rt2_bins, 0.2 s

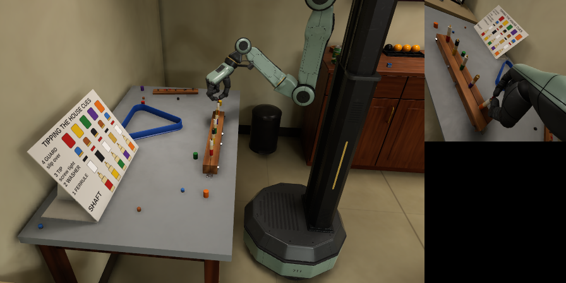R 462 26 132, 3 1 -100, 84 53 3, 0, tips 22 42 129, 25 66 132, 8 54 78, -13 50 70. Base. Camera 345 1323 767, 9 -83 -55, -99 -11 1

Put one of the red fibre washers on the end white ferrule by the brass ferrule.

0 128 128 127 128 128 128 255 128 128 128 128 128 128 128 128 128 128 128 128 128 128 128
